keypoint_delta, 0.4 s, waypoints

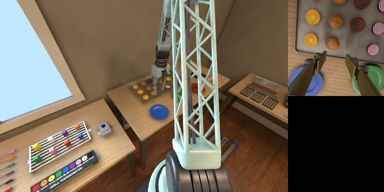R 129 678 792, 1 100 1, 82 -1 57, 67. Camera 765, 0 69 72, 100 0 0

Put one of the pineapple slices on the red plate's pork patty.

R394514473496498498496501498
